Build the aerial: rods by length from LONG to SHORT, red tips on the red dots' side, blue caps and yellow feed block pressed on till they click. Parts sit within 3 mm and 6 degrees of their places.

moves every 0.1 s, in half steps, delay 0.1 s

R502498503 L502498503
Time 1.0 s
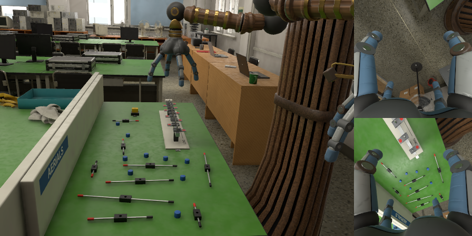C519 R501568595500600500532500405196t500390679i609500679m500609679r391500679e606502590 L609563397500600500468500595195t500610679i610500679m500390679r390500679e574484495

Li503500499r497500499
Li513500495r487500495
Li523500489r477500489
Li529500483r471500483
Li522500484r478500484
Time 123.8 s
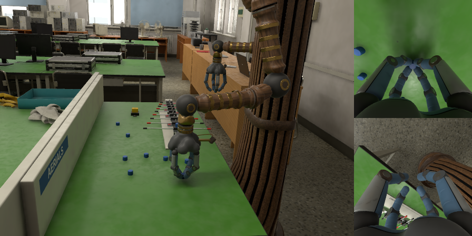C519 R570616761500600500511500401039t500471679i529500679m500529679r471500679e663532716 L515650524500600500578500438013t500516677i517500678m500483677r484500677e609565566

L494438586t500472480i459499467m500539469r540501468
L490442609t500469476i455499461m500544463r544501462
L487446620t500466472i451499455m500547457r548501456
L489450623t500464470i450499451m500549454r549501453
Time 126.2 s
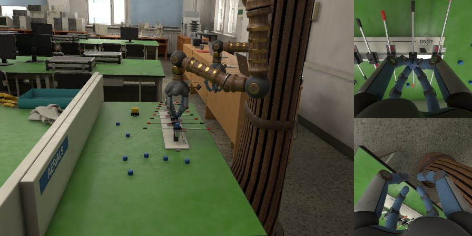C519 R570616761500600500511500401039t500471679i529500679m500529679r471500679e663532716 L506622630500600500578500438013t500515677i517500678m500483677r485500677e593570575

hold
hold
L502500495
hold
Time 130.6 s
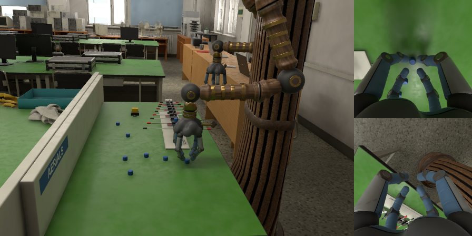C519 R570616761500600500511500401039t500471679i529500679m500529679r471500679e663532716 L520647561501600501578500437039t500529679i529500679m500471679r471500679e622560563

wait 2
L498500501
hold
L498502501
hold
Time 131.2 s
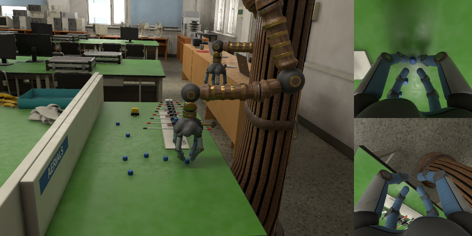C519 R570616761500600500511500401039t500471679i529500679m500529679r471500679e663532716 L520647561500600501578500437039t500529679i529500679m500471679r471500679e622560563

hold
hold
L502514499498498501500t500495500i495500500m500506500r506500500
L503526501t500489500i489500500m500512500r511500500
L503524501t500489500i488500500m500512499r512500500
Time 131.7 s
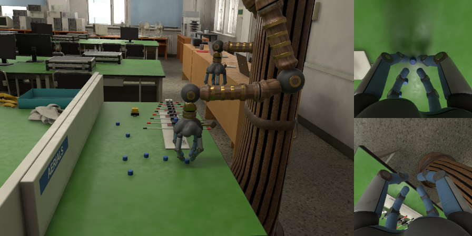C519 R570616761500600500511500401039t500471679i529500679m500529679r471500679e663532716 L520648561500600501578500437038t500529679i529500679m500471679r471500679e622560563

L500512500t500490495i485500492m500516491r516500492
Lt500499500i498500499m500503499r503500499
Lt500492496i488500494m500512494r512500494
Lt500477487i468500480m500531480r532499479
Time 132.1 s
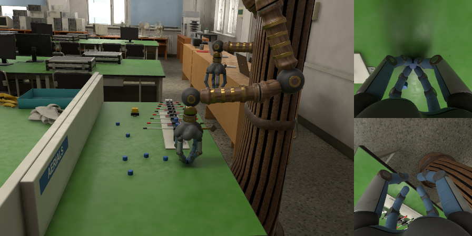C519 R570616761500600500511500401039t500471679i529500679m500529679r471500679e663532716 L521652561500600500578500438016t500518678i518500677m500482677r482500678e622560564

L500498500t500465473i452500458m500548458r548499458
L500486500t500462469i449500451m500551451r551500451
L499470503t500465472i451500456m500549455r549500455
L496442514t500466474i453500458m500548457r548500457
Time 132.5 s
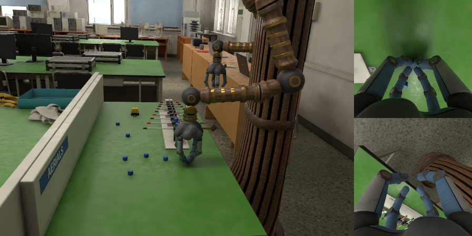C519 R570616761500600500511500401039t500471679i529500679m500529679r471500679e663532716 L521650561500600500578500438012t500515677i516500677m500484677r484500677e622560564

L493418529t500467474r547500457
L487410558i454501459m500547458r547500458
L480412587t500468475i454501460m500547459r546500459
L476424608
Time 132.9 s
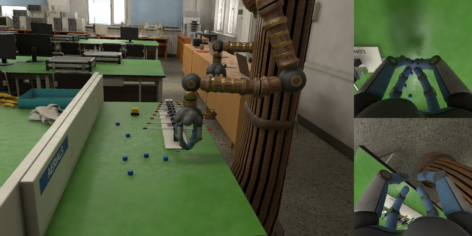C519 R570616761500600500511500401039t500471679i529500679m500529679r471500679e663532716 L520637566500600500578500438012t500515677i516500677m500484677r484500677e623559564

L474440620
L473454628
L473464630
L472474633
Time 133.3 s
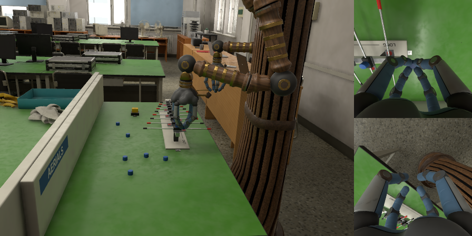C519 R570616761500600500511500401039t500471679i529500679m500529679r471500679e663532716 L515622590499600499578500438012t500515677i516500677m500484677r484500677e614564567

L472482633
L474490632
L474496629
L476502617
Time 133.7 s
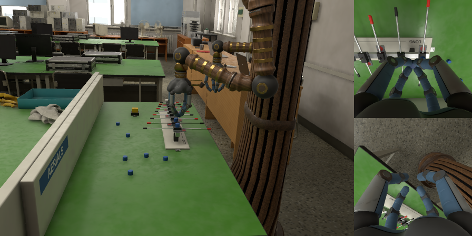C519 R570616761500600500511500401039t500471679i529500679m500529679r471500679e663532716 L509617623500600499579499438012t500515677i516500677m500484677r484500677e597569573

L480508599
L487516574
L491520549
L495520524
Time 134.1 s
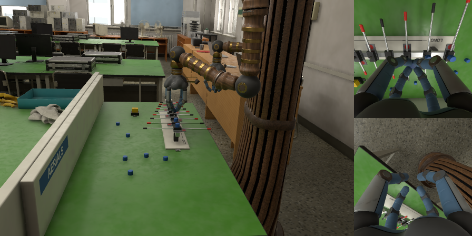C519 R570616761500600500511500401039t500471679i529500679m500529679r471500679e663532716 L504618645500600498578499438012t500515677i516500677m500484677r484500677e582571581

L498518505
L501512497
L501506497
hold
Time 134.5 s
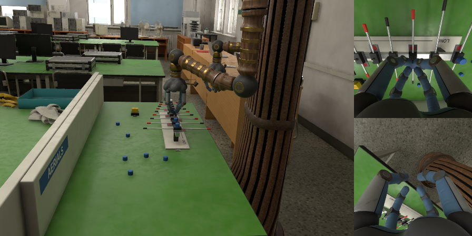C519 R570616761500600500511500401039t500471679i529500679m500529679r471500679e663532716 L504622648500600499578500438012t500515677i516500677m500484677r484500677e581571581

Lm501547459
hold
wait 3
L502500496
hold
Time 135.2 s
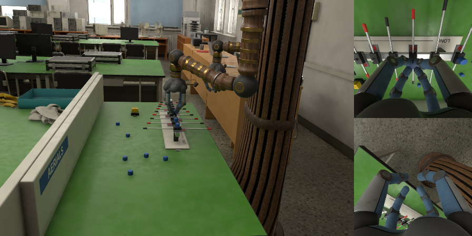C519 R570616761500600500511500401039t500471679i529500679m500529679r471500679e663532716 L504622648500600500578500438012t500515677i516500677m500484677r484500677e581571581

L502498496
hold
L501500497
hold
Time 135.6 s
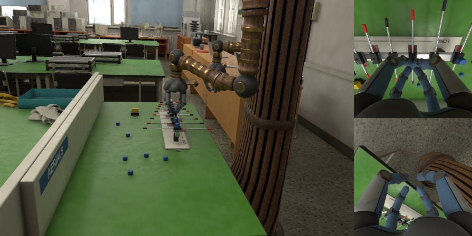C519 R570616761500600500511500401039t500471679i529500679m500529679r471500679e663532716 L504622648500600500578500438012t500515677i516500677m500484677r484500677e581571581

L502506499
L502512499
L501514497
L501512497
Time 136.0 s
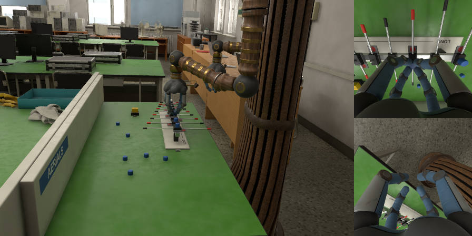C519 R570616761500600500511500401039t500471679i529500679m500529679r471500679e663532716 L504624648500600500578500438012t500515677i516500677m500484677r484500677e582571581

L501510497
L501510497
L501506497
hold
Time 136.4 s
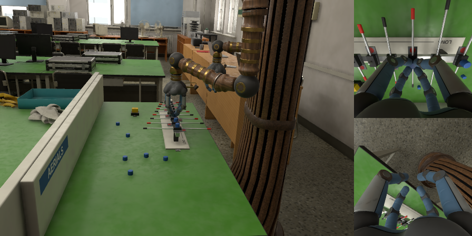C519 R570616761500600500511500401039t500471679i529500679m500529679r471500679e663532716 L504626648500600500578500438012t500515677i516500677m500484677r484500677e582571581

hold
L501502497t500475482i463501472m501538471r537500472
L501504497t500491495i486500492m501514492r514500492
Lt500501500i501500500m500499500r499500500
Lt500501500
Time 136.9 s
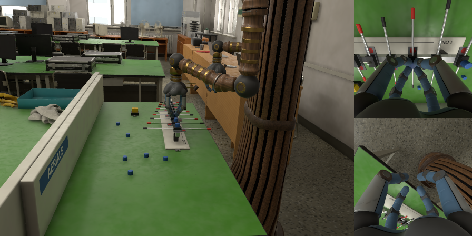C519 R570616761500600500511500401039t500471679i529500679m500529679r471500679e663532716 L504627648500600500578500438013t500516677i517500678m500483678r484500678e582571581

L501502497t500501499i501500499m500499499r499500499
L501500497t500502499i501500499m500499499r499500499
L501490497t500506500i505500500m500495500r494500500
L501476497t500510501i510500501m500490501r488500501
L496464489r491500501
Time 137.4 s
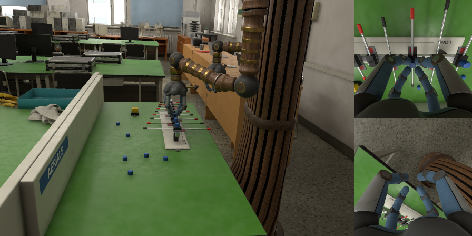C519 R570616761500600500511500401039t500471679i529500679m500529679r471500679e663532716 L504626648500600500578500438021t500520677i520500677m500479678r480500677e582571581

L490460474t500505501
L481470442
L470482411
L462492393
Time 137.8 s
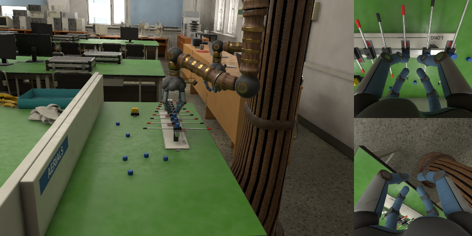C519 R570616761500600500511500401039t500471679i529500679m500529679r471500679e663532716 L502619642500600500578500438038t500529678i529500678m500471679r472500678e583571580

L458500381
L458508377
L458512377
L458516377
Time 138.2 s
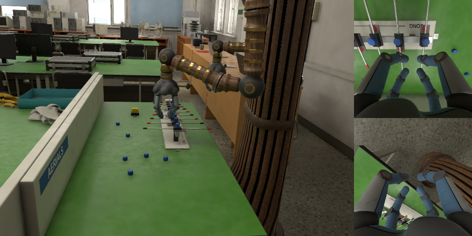C519 R570616761500600500511500401039t500471679i529500679m500529679r471500679e663532716 L493618617500600501578500438039t500529678i529500679m500470679r471500678e587570578

L458518377
L457520380
L457522380
L457524380
